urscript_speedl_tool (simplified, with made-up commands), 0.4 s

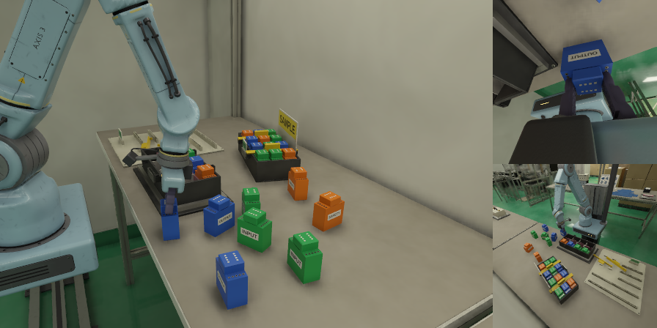R -173 372 699, -17 99 -4, 24 0 -97, 35. Base. Camera 441, 0 38 93, 100 -1 0

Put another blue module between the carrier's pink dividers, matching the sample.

speedl(in_tool([-0.006, 0.000, -0.036, 0.00, 0.00, 0.00]), a=5)
rq_move(159)
set_base([0.000, 0.000, 0.000])
